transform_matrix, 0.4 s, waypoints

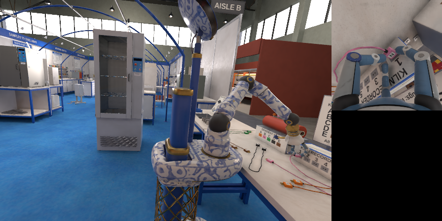R 607 35 913, 43 9 -90, 88 19 44, 32, tips 0 -10 133, 28 15 146, -28 11 144. Base. Camera -327 -796 1325, 11 97 -20, 99 -10 6
matrix: -0.208 0.878 0.432 0.607 0.978 0.187 0.092 0.035 0.000 0.441 -0.897 0.913; gripper: 0.032; thumb: 0.000 -0.010 0.133; index: 0.028 0.015 0.146; middle: -0.028 0.011 0.144
base: 0.000 0.000 0.000

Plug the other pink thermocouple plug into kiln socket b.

matrix: -0.404 0.819 0.408 0.583 0.915 0.367 0.171 0.033 -0.010 0.442 -0.897 0.934; gripper: 0.028; thumb: 0.000 -0.009 0.132; index: 0.028 0.016 0.146; middle: -0.020 0.011 0.147
